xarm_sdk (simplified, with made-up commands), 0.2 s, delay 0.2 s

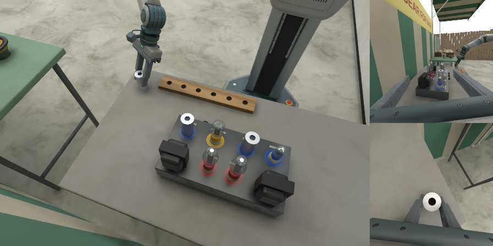R 576 -489 50, 37 -17 -91, -44 -90 -1, 41. L 660 339 254, 32 -94 -7, -94 -33 11, 128. Base. Camera 1045 -39 701, -47 -25 -85, -44 90 -2
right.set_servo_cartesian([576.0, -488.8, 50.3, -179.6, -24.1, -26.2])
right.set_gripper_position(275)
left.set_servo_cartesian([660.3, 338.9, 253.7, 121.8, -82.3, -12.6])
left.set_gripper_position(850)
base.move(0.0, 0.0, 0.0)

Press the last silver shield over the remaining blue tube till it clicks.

right.set_servo_cartesian([576.0, -488.7, 80.1, -179.6, -24.2, -26.2])
right.set_gripper_position(10)
left.set_servo_cartesian([660.4, 338.9, 253.6, 121.8, -82.3, -12.6])
